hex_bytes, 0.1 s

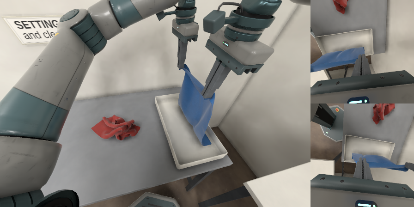R 167 215 278, -3 99 13, -22 -14 96, 2. L 118 215 492, 9 99 10, -23 -7 97, 2. Base. Camera 1350, 0 68 73, 100 0 0

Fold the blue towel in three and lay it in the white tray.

88C80587E859809801FFF8997FD87883A835805FFF800800800
